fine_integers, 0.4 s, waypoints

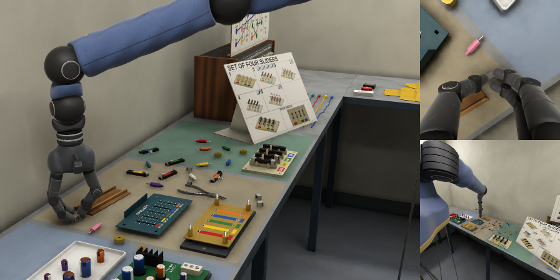R 1001 -220 877, -1 0 -100, 98 19 -1, 5, tips 0 -14 176, 15 15 178, -15 11 176. Base. Camera 902 998 1465, -18 -93 -32, -98 18 2
100071,-22034,87657,-19943,-24157,21,474,0,-1444,17566,1517,1509,17809,-1517,1052,17590,0,0,0

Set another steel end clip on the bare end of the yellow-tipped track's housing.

97060,-23855,92448,-19648,-24420,229,0,0,-915,17368,1517,790,17590,-1517,1013,17573,3,2,2
